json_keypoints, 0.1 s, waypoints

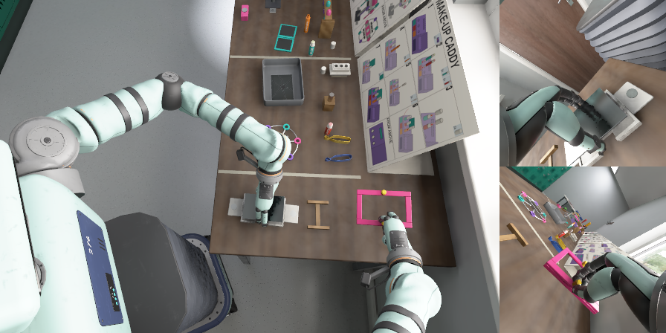R 699 -127 100, 32 25 -91, 38 85 36, 1, tips 13 33 103, 22 49 107, 5 43 104. L 447 47 42, 0 -3 -100, 48 87 -3, 68, tips 13 2 105, 18 -79 106, 4 -80 105. Base. Camera 362 -134 850, 11 35 -93, 92 -39 -4
{"right": {"points": [660.0, -156.1, 210.1, 694.8, -135.4, 96.7, 702.7, -117.7, 104.2], "thumb": [12.9, 32.6, 103.4], "index": [21.8, 48.9, 106.8], "middle": [4.9, 42.9, 103.6]}, "left": {"points": [447.1, 51.4, 161.9, 468.4, 86.0, 40.6, 425.6, 8.7, 43.3], "thumb": [12.6, 1.8, 104.6], "index": [18.1, -78.8, 105.7], "middle": [3.5, -79.6, 105.2]}, "base": [0.0, 0.0, 0.000]}

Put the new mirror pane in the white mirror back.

{"right": {"points": [661.2, -155.5, 210.9, 694.8, -135.4, 97.0, 702.5, -118.3, 104.1], "thumb": [12.6, 35.8, 102.4], "index": [19.2, 40.1, 103.7], "middle": [5.3, 44.4, 104.3]}, "left": {"points": [447.5, 50.4, 158.6, 464.8, 79.8, 37.8, 427.5, 15.8, 39.6], "thumb": [12.8, -4.6, 105.2], "index": [17.8, -75.9, 106.2], "middle": [3.5, -78.6, 105.2]}, "base": [0.0, 0.4, 0.000]}
